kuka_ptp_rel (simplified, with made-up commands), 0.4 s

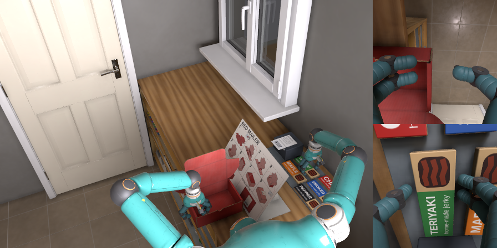R joints 84 73 -102 59 115 -63 -96, 515 -524 24, 1 0 -100, -6 100 0, 61, tips 0 -40 145, 12 38 146, -12 38 146. L joints 117 58 -108 119 102 -62 -11, 384 130 129, 1 0 -100, -4 100 0, 42, tips 0 30 129, 12 -29 131, -12 -29 131. Torso joints 477. Base. Camera -496 340 1389, 75 -18 -64, -30 -95 -8

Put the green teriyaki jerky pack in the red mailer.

R: PTP_REL {A1 0.50, A2 0.56, A3 0.07, A4 0.78, A5 -0.30, A6 -0.34, A7 0.41}
R: GRIP(34.3)
R: SET_thumb({thumb_x 0.0, thumb_y 9.0, thumb_z 0.1})
R: SET_index({index_x 0.0, index_y -7.0, index_z -0.2})
R: SET_middle({middle_x 0.0, middle_y -7.4, middle_z 0.5})
L: PTP_REL {A1 0.06, A2 0.06, A3 -0.01, A4 0.15, A5 -0.05, A6 0.02, A7 0.12}
L: GRIP(41.9)
